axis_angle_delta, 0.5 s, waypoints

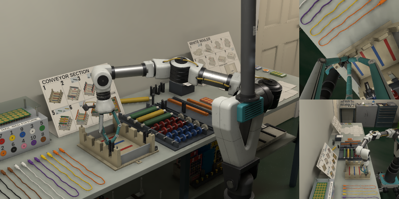R 511 277 109, -8 -3 -100, 44 -90 -1, 6, tips 0 -12 199, 3 2 197, -10 6 199. Base. Camera -863 1286 1033, 68 -62 -39, -67 -74 1

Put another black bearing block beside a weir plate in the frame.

position: -0.1 0.0 -1.9; rotation: 0.55 -0.83 -0.10 0.1; gripper: 0.0; thumb: 0.0 0.4 -0.2; index: 0.0 0.0 0.0; middle: 0.4 -0.6 -0.2
base: 0.0 0.0 0.0
